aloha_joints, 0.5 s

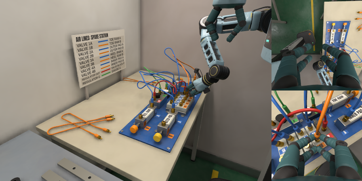R joints 87 12 -131 113 -132 93 71, 402 -138 90, 51 -45 -73, -70 -72 -5, 6, tips 18 -10 130, 19 13 130, -19 5 130, -19 -4 130. L joints 121 59 -86 121 -60 107 51, 346 202 437, 0 0 -100, 96 -28 0, 26, tips 18 21 131, 19 -21 131, -19 -21 131, -19 21 131. Torso joints 842. Base. Camera 457 795 495, 26 -88 -40, -96 -27 -2
[2.113, 1.028, -1.508, 2.117, -1.042, 1.861, 0.897, 0.23, 0.018, 0.021, 0.131, 0.019, -0.021, 0.131, -0.019, -0.021, 0.131, -0.019, 0.021, 0.131, 1.524, 0.217, -2.285, 1.980, -2.301, 1.620, 1.234, 0.06, 0.018, -0.010, 0.130, 0.019, 0.013, 0.130, -0.019, 0.005, 0.130, -0.019, -0.004, 0.130, 0.842, 0.000, 0.000, 0.000]

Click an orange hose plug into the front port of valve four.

[2.112, 1.026, -1.508, 2.114, -1.042, 1.861, 0.896, 0.23, 0.018, 0.021, 0.131, 0.019, -0.022, 0.131, -0.019, -0.020, 0.131, -0.019, 0.021, 0.131, 1.515, 0.215, -2.291, 1.969, -2.307, 1.610, 1.234, 0.00, 0.018, 0.021, 0.110, 0.021, -0.031, 0.092, -0.019, -0.035, 0.093, -0.019, 0.036, 0.092, 0.842, 0.000, 0.000, 0.000]
